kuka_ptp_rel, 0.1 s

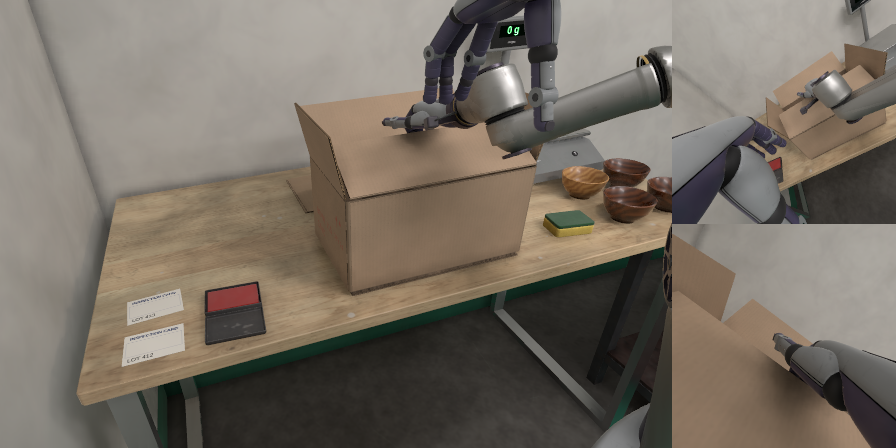R joints -23 19 106 -91 47 99, 611 -192 1124, 35 -12 -93, 86 -35 37, 0, tips 71 105 88, 24 56 108, 5 56 113, -12 52 107. L joints -66 8 70 -36 94 41, 316 60 1330, 0 0 -100, -97 24 0, 106, tips 17 12 136, 28 -115 137, 5 -116 138, -18 -116 134. Camera 75 493 1462, 66 -56 -51, -67 -75 -4

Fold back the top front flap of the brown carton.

R: PTP_REL {A1 -2.04, A2 -2.25, A3 3.25, A4 -3.38, A5 2.51, A6 3.68}
